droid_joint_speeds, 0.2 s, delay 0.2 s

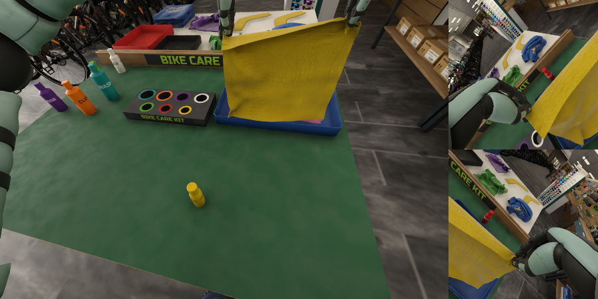R joints 140 57 -87 81 -119 96 -154, 656 -108 244, 0 0 -100, 100 0 0, 0, tips 16 39 103, 18 53 104, 4 41 105. L joints 125 56 -66 84 112 -109 91, 656 113 226, 0 0 -100, -100 0 0, 0, tips 16 -46 100, 18 -52 104, 4 -37 103. Torso joints 81. Base. Camera 273 21 358, 58 20 -79, 21 -97 -9

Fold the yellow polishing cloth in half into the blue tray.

[-0.12, -0.07, -0.01, -0.10, -0.02, -0.13, 0.01, 1.00, 0.000, 0.000, 0.000, 0.000, 0.000, 0.000, 0.000, 0.000, 0.000, -0.10, -0.09, 0.01, -0.13, -0.16, 0.13, -0.13, 1.00, 0.000, 0.000, 0.000, 0.000, 0.000, 0.000, 0.000, 0.000, 0.000, 0.000, 0.000, 0.000, 0.00]
